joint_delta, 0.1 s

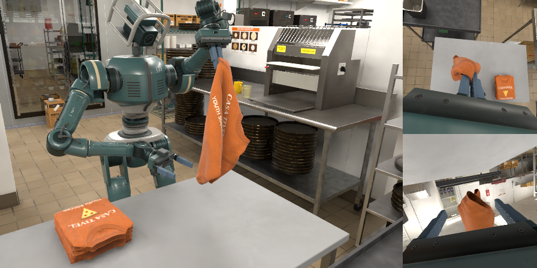R joints 44 38 -90 114 -40 -54 -85, 477 -28 153, 89 43 -18, -44 90 -1, 110. L joints 131 13 -103 63 108 -84 42, 579 54 551, 49 -7 -87, -13 -99 1, 5. Torso joints 463. Base. Camera 1443 -591 675, -79 53 -32, 55 83 2

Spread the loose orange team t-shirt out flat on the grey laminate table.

R499499500500501497499500 L500500500501500500501495 B500500500
